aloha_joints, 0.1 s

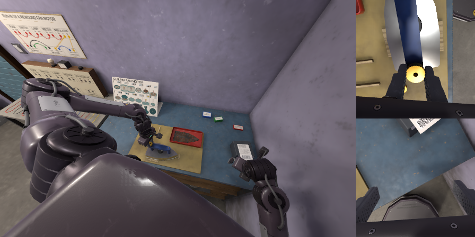R joints -5 12 -24 119 -15 -91 41, 433 -101 237, 34 0 -94, 0 -100 0, 110. L joints 46 85 -88 110 -50 -17 -149, 296 400 140, 0 0 -100, -98 -20 0, 25. Torso joints 933. Head 36 51. Camera 115 46 839, 51 37 -78, 59 -81 0
[0.800, 1.482, -1.541, 1.919, -0.876, -0.291, -2.609, 0.23, -0.093, 0.202, -0.413, 2.076, -0.254, -1.590, 0.711, 1.00, 0.933, 0.629, 0.891]

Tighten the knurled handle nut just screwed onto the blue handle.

[0.794, 1.484, -1.541, 1.922, -0.866, -0.298, -2.908, 0.33, -0.092, 0.202, -0.413, 2.075, -0.254, -1.590, 0.712, 1.00, 0.933, 0.627, 0.892]
